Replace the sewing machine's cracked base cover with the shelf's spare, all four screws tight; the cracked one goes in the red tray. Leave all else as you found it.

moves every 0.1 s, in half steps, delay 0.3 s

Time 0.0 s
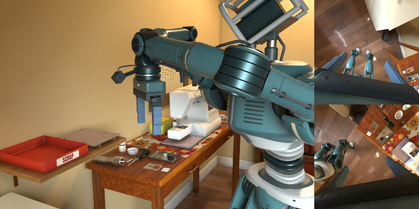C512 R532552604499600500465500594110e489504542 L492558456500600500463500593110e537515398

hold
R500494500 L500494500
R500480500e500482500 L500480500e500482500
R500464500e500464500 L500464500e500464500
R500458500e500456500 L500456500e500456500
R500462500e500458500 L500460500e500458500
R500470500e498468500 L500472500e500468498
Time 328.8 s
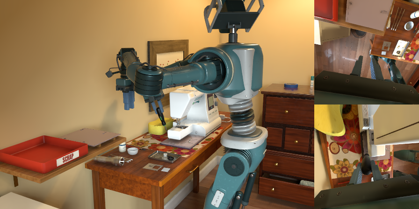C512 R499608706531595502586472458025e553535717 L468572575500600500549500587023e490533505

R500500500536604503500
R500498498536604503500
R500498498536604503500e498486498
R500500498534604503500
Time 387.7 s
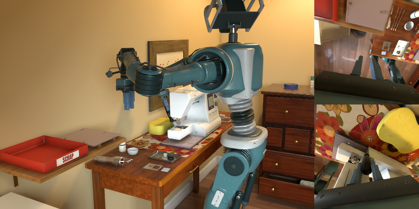C512 R512610730532595498479509597025e563529725 L468572575500600500549500587023e491533505

R502498502
hold
hold
hold
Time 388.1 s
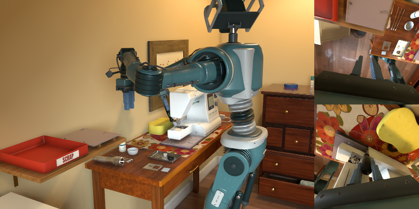C512 R512609730532595498479509597025e563529725 L468572575500600500549500587023e491533505

R500500498
hold
R500504498
R502508500
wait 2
R500500500
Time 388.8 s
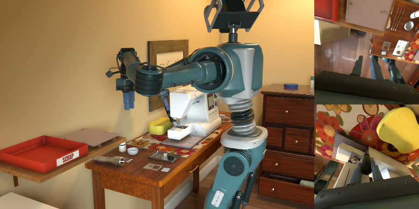C512 R512610730532595498479509597025e563529725 L468572575500600500549500587023e491533505

R498496500
hold
R496498500
hold
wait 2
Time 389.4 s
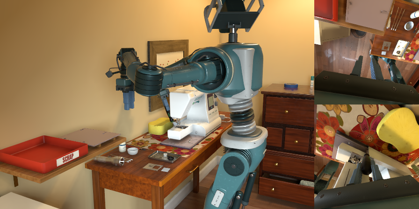C512 R512609730532595498479509597025e563529724 L468572575500600500549500587023e491533505

R500498502
hold
R502504502
R504508502
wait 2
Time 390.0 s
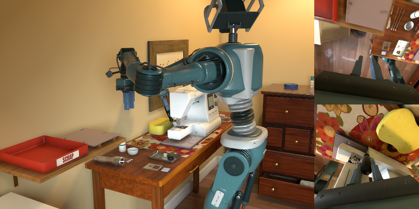C512 R511609730532595498479509597025e563529724 L468572575500600500549500587023e491533505

R500500500
R498496500
R500496500
R502498500
R504498500
hold
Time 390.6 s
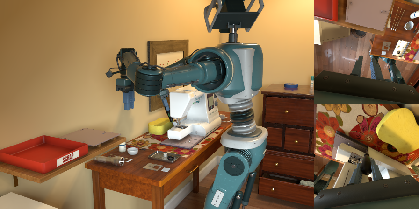C512 R511609730532595498479509597025e563529724 L468572575500600500549500587023e491533505

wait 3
R500502498
R500504498
R502508500
hold
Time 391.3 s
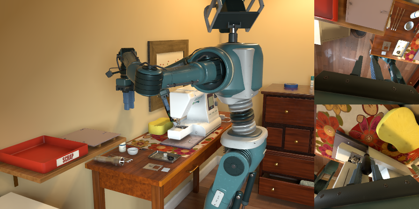C512 R512609730532595498479509597025e563529725 L468572575500600500549500587023e491533505

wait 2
R500500500
R500496500
R498496502
R498498504
hold
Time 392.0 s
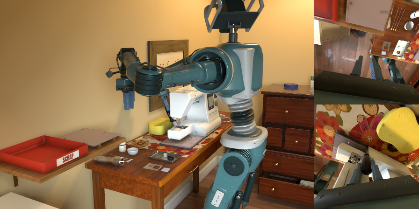C512 R512610730532595498479509597025e563529725 L468572575500600500549500587023e491533505

hold
hold
R502500502
R502504502
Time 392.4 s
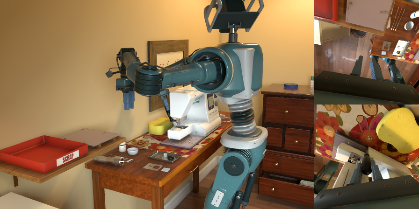C512 R512609730532595498479509597025e563529725 L468572575500600500549500587023e491533505

R504506502
hold
R502506502
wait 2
R500500500
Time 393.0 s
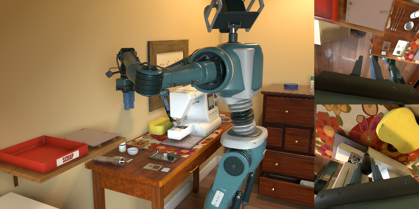C512 R512610730531595497479510597025e563529725 L468572575500600500549500587023e491533505

R498498500
R500496500
hold
R502498502
hold
R500500502
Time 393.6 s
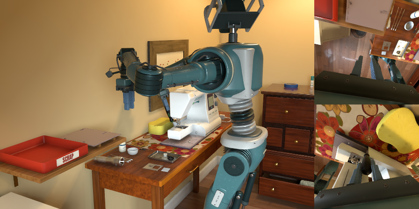C512 R512609730532595498479509597025e563529725 L468572575500600500549500587023e491533505

hold
hold
hold
R500500502
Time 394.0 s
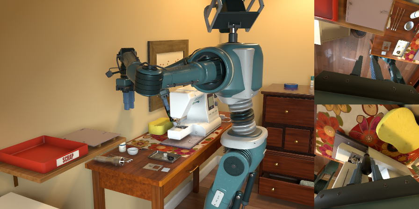C512 R512609731531595497479510597025e563529725 L468572575500600500549500587023e491533505

R502504504
R504508502
hold
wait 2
R500502502
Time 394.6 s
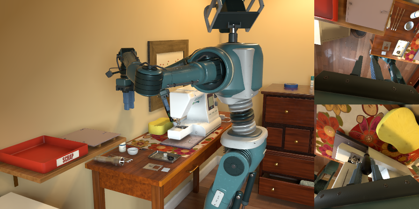C512 R512610731531595497479510597025e563529725 L468572575500600500549500587023e491533505

R498498502
R500496502
hold
R502498502
hold
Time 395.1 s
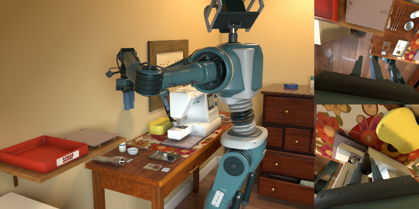C512 R512609731532595497479510597025e563529725 L468572575500600500549500587023e491533505

hold
R502500504
R504500504
R504504504
R506508501
hold
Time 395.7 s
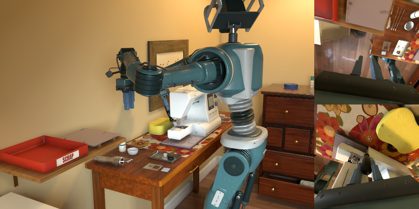C512 R512609731531595497479510597025e564529725 L468572575500600500549500587023e491533505

hold
R504506504
hold
R504506502
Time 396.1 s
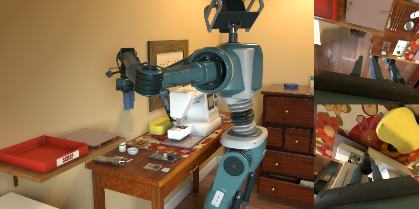C512 R512609731531595497479510597025e564529725 L468572575500600500549500587023e491533505

R500502498506498495500
R495498492
R495496494
hold
R500498498502500500500
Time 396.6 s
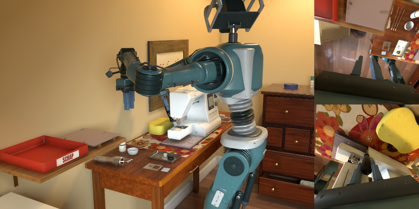C512 R512610730532595499479508597025e563529724 L468572575500600500549500587023e491533505

hold
hold
R498498502
hold
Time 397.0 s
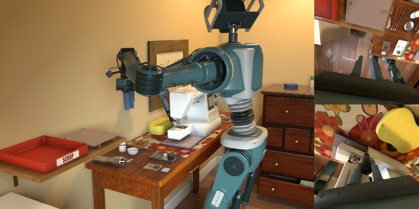C512 R511609730533595500479507597025e562529724 L468572575500600500549500587023e491533505

R500500500
R502504500
hold
hold
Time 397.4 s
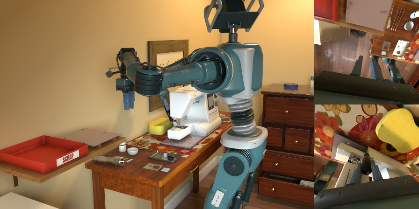C512 R511609730533595500479507597025e562529724 L468572575500600500549500587023e491533505

hold
R502500498
hold
R502504500
R504506500
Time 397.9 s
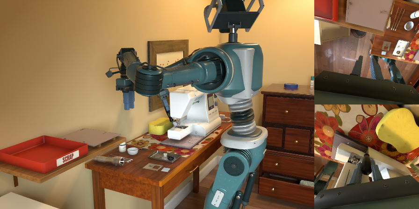C512 R511609730533595500479507597025e562529724 L468572575500600500549500587023e491533505

R504506500
hold
hold
R498504500
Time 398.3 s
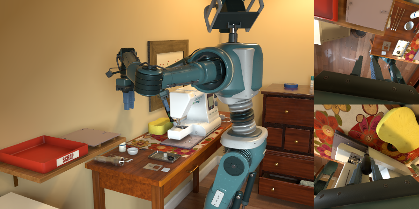C512 R512610730532595500479507597025e563529724 L468572575500600500549500587023e491533505

R498504502498492500500
R498504500484456499500
R500504500470418501500e502500500
R500504500464400501500
R500504500464396501500
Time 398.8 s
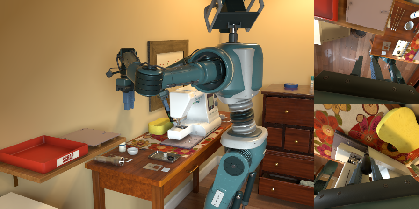C512 R512610730533594500477508597025e562529724 L468572575500600500549500587023e491533505

R502504500464396501500
R502504500462396501500
R502504500462396501500
R502504500462396501500
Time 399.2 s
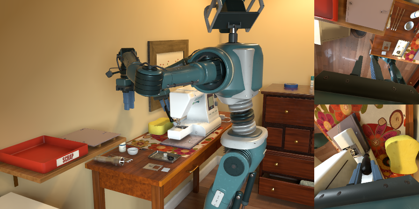C512 R511610729533594500417529548025e562531724 L468572575500600500549500587023e491533505

R502504500462396501500
R502504500466402501500
R502504500478438502500
hold
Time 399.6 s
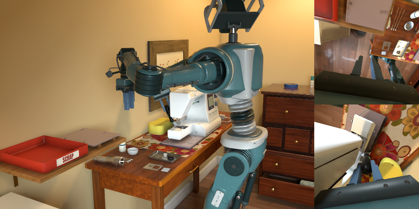C512 R512610729533594500408532477025e563532725 L468572575500600500549500587023e491533505

hold
hold
R500504502484456501500
R498504502468414501500
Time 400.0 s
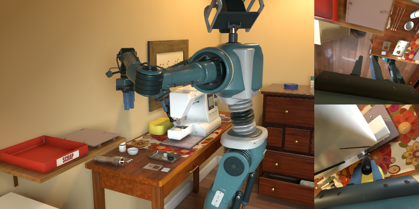C512 R512610729533594500429524434025e564533725 L468572575500600500549500587023e491533505

R498504502464398501500
R500504500464396501500e498498500
R500504502464396501500
R500504502464396501500
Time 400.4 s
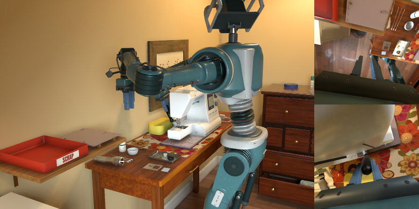C512 R512610730533594499454516413025e564533725 L468572575500600500549500587023e491533505

R500504502464396501500
R500504502466404503500
R500504502478440502500
R498504502492478501500
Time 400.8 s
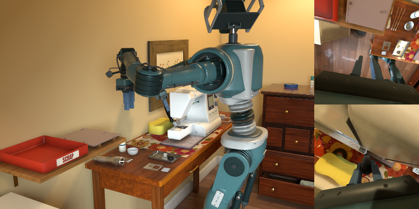C512 R512610730533594500538486409025e564534725 L468572575500600500549500587023e490534505

hold
hold
R500504500486458503500
R500504500470414503500
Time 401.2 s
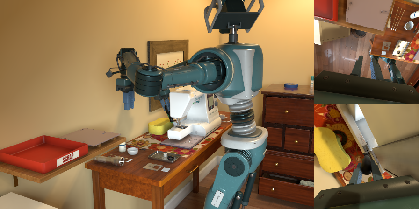C512 R512610730534594499568475432025e564535725 L468572575500600500549500587023e490534505

R498504502464398501500
R498504502462398501500
R498504500462396501500
R498504500464396503500
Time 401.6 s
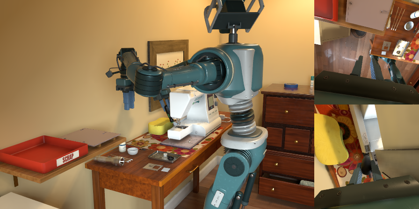C512 R512610730533594500586470459025e564535725 L468572575500600500549500587023e490534505

R498504500462396503500
R498504500462396503500e502498502
R498504500462398501500
R498504498466404503500
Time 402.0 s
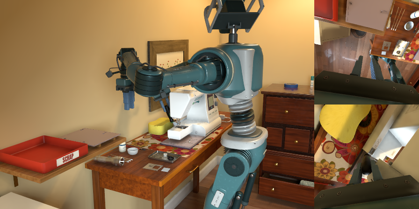C512 R511610730533594500582471549025e564537725 L468572575500600500549500587023e490534505

R500504498478440502500
R500504500492478503500
hold
hold
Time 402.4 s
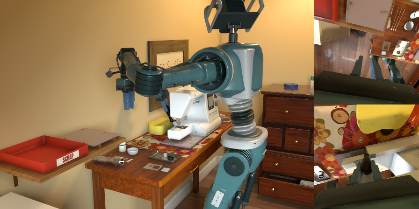C512 R511610730534594500528490596025e564537725 L468572575500600500549500587023e490533505

R500500502
R500496502502508502500
R500496502516544501500
R498496500530584499500
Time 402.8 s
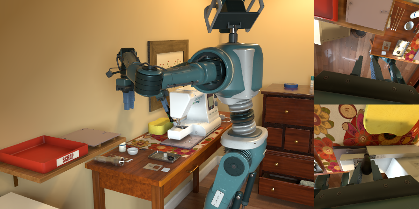C512 R511610730533594500523492597025e565537725 L468572575500600500549500587023e490533505

R500498500536600499500
R500498500536602501500
R500498500536604501500
R500498500536604499500e498488498
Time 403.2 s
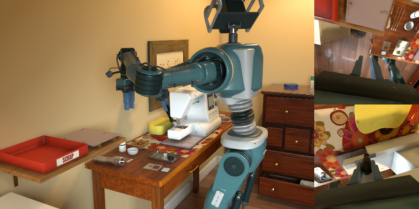C512 R511610730533594499553482583025e565536726 L468572575500600500549500587023e490533505

R500500500536604499500
R500500500538602499500
R502500500538604499500
R502500498536604501500
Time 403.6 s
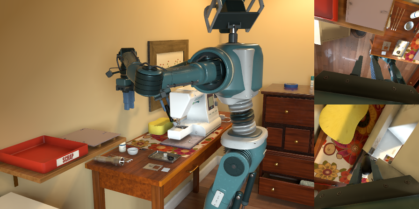C512 R511609730533595499594467505025e565535725 L468572575500600500549500587023e490534505

R502500498536604501500
R500498500536602501500
R500498500536602499500
R500500500536604499500
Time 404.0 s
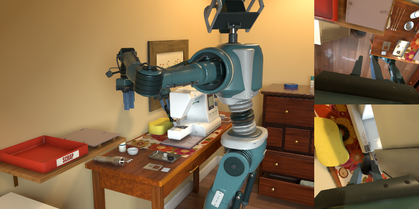C512 R512610730533595499567477430025e565534726 L468572575500600500549500587023e490534505

R500500498538604499500e498488498
R500500498538604501500
R500498498536604501500
R500500500536604499500
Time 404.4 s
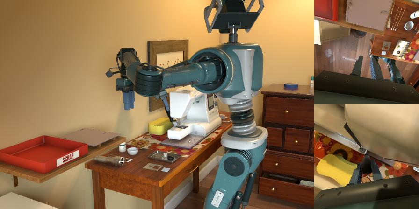C512 R512609730533595499506497400025e565534726 L468572575500600500549500587023e490534505

R500500500536604499500
R500500500536604499500
R500500500536604499500
R500500500538604499500
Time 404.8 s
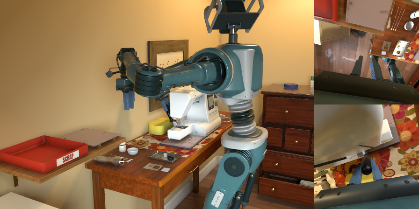C512 R512610729533595499428525435025e564532725 L468572575500600500549500587023e490534505

R500500500538602499500e496490496
R500498500536602501500
R498498500536604501500
R500500500536604499500
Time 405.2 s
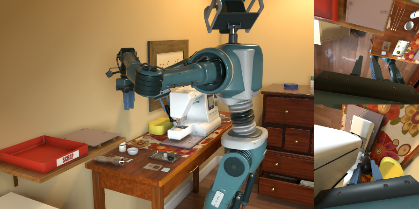C512 R512610729533594500406533513025e563531725 L468572575500600500549500587023e490534505

R500500500536604499500
R500500500534596499500e496490496
R500500500522560500500
R500498500508522499500
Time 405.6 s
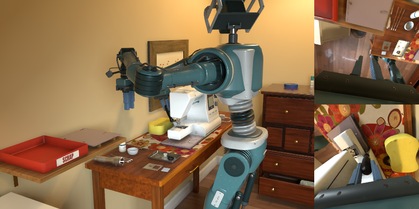C512 R512610730533595499445519581025e563529724 L468572575500600500549500587023e490534505

hold
R500500500500500500500
hold
R498500500
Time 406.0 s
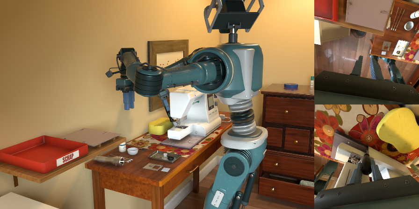C512 R512609729533594500479508597025e562528724 L468572575500600500549500587023e490534505

R498500502
R500504502
R502506500
hold
R500504500
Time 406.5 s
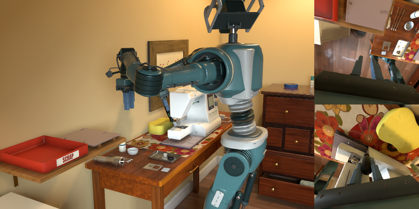C512 R511610730533595500479508597025e562529724 L468572575500600500549500587023e490534505

hold
hold
R500504500486458501500
R500504500470414501500
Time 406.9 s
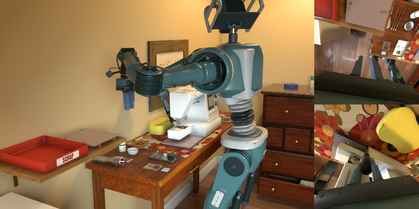C512 R512610730533594500479508597025e562529724 L468572575500600500549500587023e490534505

R500504500464396501500
R500504500462396501500
R500504502462396501500
R500504502462396503500
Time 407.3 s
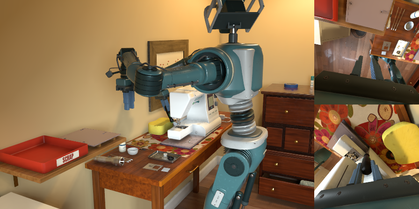C512 R512610729533594500435523572025e562530724 L468572575500600500549500587023e490534505

R500504500462396503500
R500504500464396503500e504502504
R500504500464396503500
R500504502462396501500
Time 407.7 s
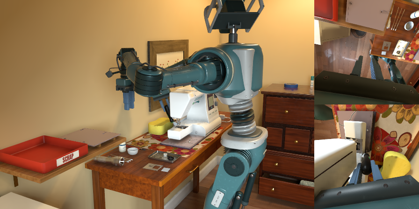C512 R512610730533594499406533498025e563532725 L468572575500600500549500587023e490534505

R500504502462394501500
R500504500462396503500
R500504500464396503500
R500504500464396503500
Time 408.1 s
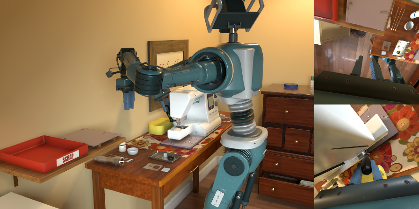C512 R512610730534594499438522425025e563533725 L468572575500600500549500587023e491533505

R500504502462396501500
R500504502462396501500e504500502
R500504502462396501500
R500504502462396501500
